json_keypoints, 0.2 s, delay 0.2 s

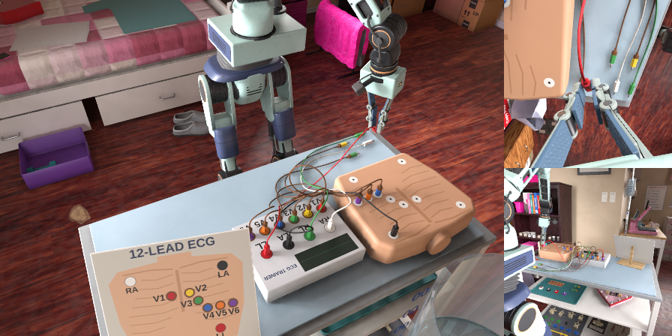R 507 156 182, 0 16 -99, -92 -39 -6, 13. Base. Camera 1157 -542 860, -65 31 -69, 43 90 0
{"arm": {"points": [507.2, 137.1, 300.2, 521.8, 162.6, 182.7, 491.4, 149.6, 180.8]}, "base": [0.0, 0.0, 0.000]}

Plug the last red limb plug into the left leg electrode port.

{"arm": {"points": [514.5, 139.6, 321.8, 532.8, 132.3, 203.0, 515.5, 121.8, 202.7]}, "base": [-0.1, 0.0, 0.000]}
